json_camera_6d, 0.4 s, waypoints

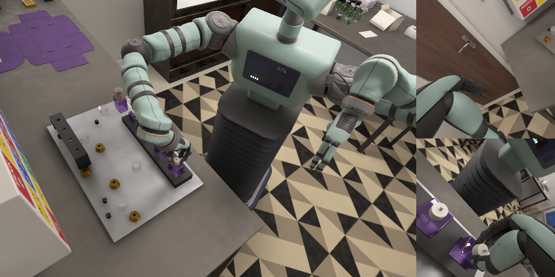R -97 68 826, -19 74 65, 79 -28 55, 16, tips 13 23 104, 20 51 105, 5 51 105. L 270 32 635, -14 62 77, 49 -63 60, 81, tips 13 10 103, 18 -89 104, 3 -90 105. Base. Camera 784, 14 -62 -77
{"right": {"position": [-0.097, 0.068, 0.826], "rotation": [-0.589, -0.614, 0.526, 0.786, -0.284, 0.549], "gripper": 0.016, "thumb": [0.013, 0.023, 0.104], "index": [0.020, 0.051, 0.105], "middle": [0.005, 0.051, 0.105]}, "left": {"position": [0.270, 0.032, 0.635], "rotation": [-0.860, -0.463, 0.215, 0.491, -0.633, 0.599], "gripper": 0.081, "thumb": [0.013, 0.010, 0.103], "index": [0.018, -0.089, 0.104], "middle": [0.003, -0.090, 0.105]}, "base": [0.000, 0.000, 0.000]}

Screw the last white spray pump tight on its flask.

{"right": {"position": [-0.097, 0.068, 0.825], "rotation": [-0.026, -0.713, 0.701, 0.962, 0.174, 0.213], "gripper": 0.000, "thumb": [0.013, 0.032, 0.101], "index": [0.019, 0.046, 0.103], "middle": [0.006, 0.046, 0.103]}, "left": {"position": [0.270, 0.033, 0.635], "rotation": [-0.860, -0.462, 0.216, 0.491, -0.633, 0.599], "gripper": 0.081, "thumb": [0.013, 0.010, 0.103], "index": [0.018, -0.089, 0.104], "middle": [0.003, -0.090, 0.105]}, "base": [0.000, 0.000, 0.000]}
